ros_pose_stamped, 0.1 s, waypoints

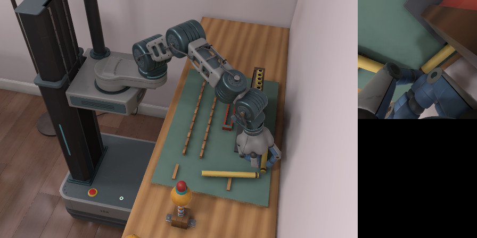R 654 -295 896, 22 0 -98, 98 -2 22, 18, tips 0 0 152, -23 0 94, 0 36 157, 17 0 122. Base. Camera 552 -1054 1877, -14 67 -73, 98 21 1
pose: {position: {x: 0.6544, y: -0.2948, z: 0.8959}, orientation: {x: 0.711, y: 0.694, z: 0.077, w: 0.079}}
gripper: {position: 0.0177}
thumb: {thumb_x: 0.0000, thumb_y: -0.0002, thumb_z: 0.1517}
index: {index_x: -0.0228, index_y: 0.0000, index_z: 0.0940}
middle: {middle_x: 0.0000, middle_y: 0.0365, middle_z: 0.1571}
ring: {ring_x: 0.0172, ring_y: 0.0000, ring_z: 0.1222}
base: {forward: 0.0000, left: 0.0000, turn_left: 0.000}

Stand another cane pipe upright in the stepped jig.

pose: {position: {x: 0.6575, y: -0.2952, z: 0.8898}, orientation: {x: 0.711, y: 0.694, z: 0.077, w: 0.079}}
gripper: {position: 0.0175}
index: {index_x: -0.0232, index_y: 0.0000, index_z: 0.0979}
middle: {middle_x: 0.0000, middle_y: 0.0366, middle_z: 0.1570}
ring: {ring_x: 0.0243, ring_y: 0.0000, ring_z: 0.1092}
base: {forward: 0.0002, left: 0.0000, turn_left: 0.000}
